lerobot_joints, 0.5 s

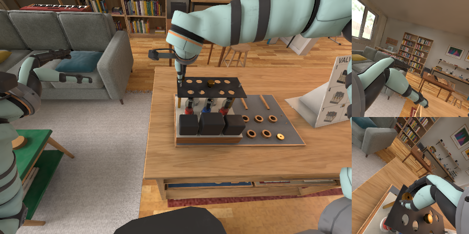R joints 121 55 -100 106 -130 88 -109, 552 -120 221, 0 0 -100, 95 -30 0, 18, tips 13 24 104, 18 55 105, 3 55 105. L joints 38 32 -1 144 49 -96 123, 491 150 325, 59 -75 -30, -81 -53 -25, 81, tips 13 10 103, 18 -89 104, 3 -89 105. Torso joints 216. Base. Camera 156 -16 512, 61 -14 -78, -19 -98 3
{"right_j1.pos": 121.3, "right_j2.pos": 55.5, "right_j3.pos": -99.9, "right_j4.pos": 106.0, "right_j5.pos": -130.3, "right_j6.pos": 88.0, "right_j7.pos": -109.4, "right_grip.pos": 23, "right_thumb_x.pos": 13.3, "right_thumb_y.pos": 24.2, "right_thumb_z.pos": 104.4, "right_index_x.pos": 17.8, "right_index_y.pos": 55.2, "right_index_z.pos": 105.1, "right_middle_x.pos": 3.3, "right_middle_y.pos": 55.3, "right_middle_z.pos": 105.3, "left_j1.pos": 38.1, "left_j2.pos": 31.6, "left_j3.pos": -1.2, "left_j4.pos": 143.6, "left_j5.pos": 49.4, "left_j6.pos": -95.6, "left_j7.pos": 122.8, "left_grip.pos": 100, "left_thumb_x.pos": 12.7, "left_thumb_y.pos": 10.3, "left_thumb_z.pos": 103.3, "left_index_x.pos": 17.8, "left_index_y.pos": -89.0, "left_index_z.pos": 104.3, "left_middle_x.pos": 3.4, "left_middle_y.pos": -89.5, "left_middle_z.pos": 105.3, "t1.pos": 216.1, "forward.pos": 0.0, "left.pos": 0.0, "turn_left.pos": 0.0}

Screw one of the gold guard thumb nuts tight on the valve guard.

{"right_j1.pos": 121.2, "right_j2.pos": 55.3, "right_j3.pos": -100.4, "right_j4.pos": 106.5, "right_j5.pos": -131.2, "right_j6.pos": 88.2, "right_j7.pos": -108.8, "right_grip.pos": 4, "right_thumb_x.pos": 13.4, "right_thumb_y.pos": 32.5, "right_thumb_z.pos": 102.4, "right_index_x.pos": 17.5, "right_index_y.pos": 51.0, "right_index_z.pos": 104.1, "right_middle_x.pos": 3.7, "right_middle_y.pos": 51.2, "right_middle_z.pos": 103.4, "left_j1.pos": 38.1, "left_j2.pos": 31.6, "left_j3.pos": -1.2, "left_j4.pos": 143.6, "left_j5.pos": 49.4, "left_j6.pos": -95.6, "left_j7.pos": 122.8, "left_grip.pos": 100, "left_thumb_x.pos": 12.7, "left_thumb_y.pos": 10.2, "left_thumb_z.pos": 103.3, "left_index_x.pos": 17.8, "left_index_y.pos": -89.0, "left_index_z.pos": 104.3, "left_middle_x.pos": 3.4, "left_middle_y.pos": -89.4, "left_middle_z.pos": 105.3, "t1.pos": 216.1, "forward.pos": 0.0, "left.pos": 0.0, "turn_left.pos": 0.0}
